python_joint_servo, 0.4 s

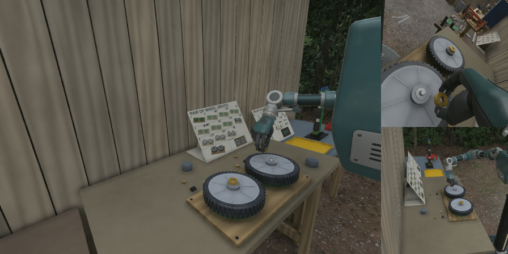R joints 36 66 -43 98 105 -77 -77, 440 -261 144, 1 0 -100, -10 100 0, 25, tips 16 25 124, 24 66 125, 6 65 125, -10 42 56, -22 42 51. Torso joints 776. Base. Camera 23 437 501, 77 -56 -31, -60 -80 -5
arm.servo_j([0.622, 1.148, -0.757, 1.702, 1.840, -1.342, -1.348])
arm.gripper.move(0.025)
arm.move_thumb(0.016, 0.025, 0.124)
arm.move_index(0.024, 0.066, 0.125)
arm.move_middle(0.006, 0.065, 0.125)
arm.move_ring(-0.010, 0.042, 0.056)
arm.move_little(-0.022, 0.042, 0.051)
torso.move(0.776)
base.move(0.000, 0.000, 0.000)

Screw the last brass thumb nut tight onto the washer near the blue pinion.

arm.servo_j([0.562, 1.198, -0.758, 1.776, 1.874, -1.381, -1.475])
arm.gripper.move(0.011)
arm.move_thumb(0.017, 0.043, 0.120)
arm.move_index(0.023, 0.059, 0.123)
arm.move_middle(0.006, 0.058, 0.122)
arm.move_little(-0.021, 0.041, 0.051)
